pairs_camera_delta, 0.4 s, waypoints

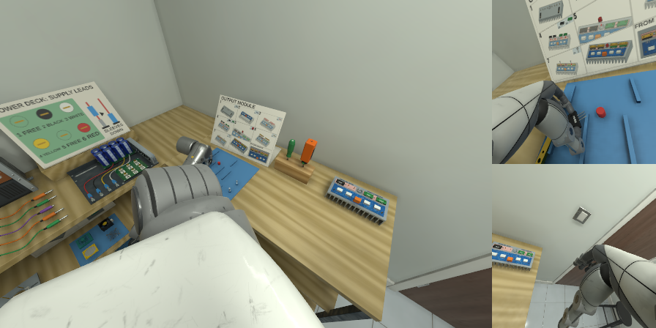R 474 106 255, 0 71 70, 89 -32 32, 104, tips 9 -10 133, 25 112 135, 7 113 135, -11 113 131. L -204 -12 938, 15 70 69, -6 71 -70, 17, tips 16 -27 122, 17 -74 123, 7 -47 74, -11 -44 66. Base. Head 63 45. Camera 661, 0 -71 -70

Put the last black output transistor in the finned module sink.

R: position x=+0 y=+0 z=+0 rotation rx=+0.1 ry=+0.0 rz=+0.0 | L: position x=+0 y=-7 z=-6 grip=-15 thumb thumb_x=+0 thumb_y=-9 thumb_z=-2 index index_x=+1 index_y=+10 index_z=-3 middle middle_x=+0 middle_y=+0 middle_z=-4 ring ring_x=+0 ring_y=-2 ring_z=-4 | base forward=+0 left=+0 turn_left=+0.0
